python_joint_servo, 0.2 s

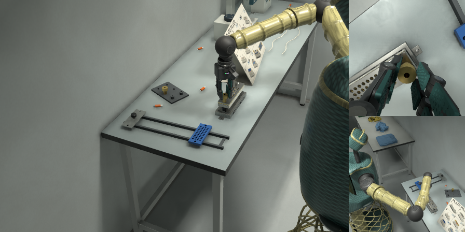R joints 107 66 69 121 -87 -82 103, 616 -325 118, 0 0 -100, 76 65 0, 27. Torso joints 612. Base. Camera 13 1145 1140, 41 -70 -58, -88 -47 -5
arm.servo_j([1.862, 1.160, 1.207, 2.118, -1.526, -1.431, 1.796])
arm.gripper.move(0.027)
torso.move(0.612)
base.move(0.000, 0.000, 0.000)

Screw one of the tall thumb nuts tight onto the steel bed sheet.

arm.servo_j([1.865, 1.161, 1.207, 2.119, -1.523, -1.433, 1.970])
arm.gripper.move(0.015)
